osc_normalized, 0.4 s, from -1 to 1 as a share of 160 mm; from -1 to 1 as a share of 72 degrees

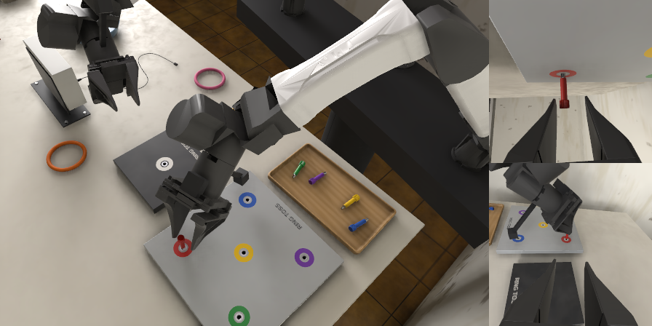R 613 -61 968, 8 93 -36, 99 -5 10, 36. L 622 167 856, 74 34 -58, -43 90 -2, 36. Camera 687 411 1406, -34 -48 -81, -85 53 4

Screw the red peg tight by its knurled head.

[0.002, -0.001, -0.003, 0.000, 0.000, 0.000, 0.05, 0.020, -0.053, 0.002, -0.020, -0.006, 0.215, 0.84]
